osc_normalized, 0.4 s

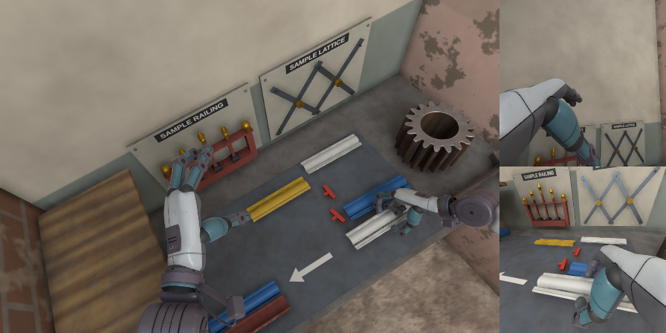R 578 -278 45, -10 57 -82, 98 19 1, 30, tips 23 23 136, 24 92 136, 9 56 79. L 612 137 527, 62 -57 -54, -75 -23 -62, 119, tips 21 14 152, 30 -130 154, 6 -130 154. Camera 333 84 1017, 52 -1 -85, -28 -95 -16

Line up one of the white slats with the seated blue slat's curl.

[-0.008, 0.610, 0.035, -0.003, -0.021, 0.019, 0.75, 0.000, 0.000, 0.000, 0.000, 0.000, 0.000, 0.000, 0.000, 0.000, 0.000, 0.000, 0.000, 0.000, 0.000, 0.000, -1.00, 0.000, 0.000, 0.000, 0.000, 0.000, 0.000, 0.000, 0.000, 0.000]
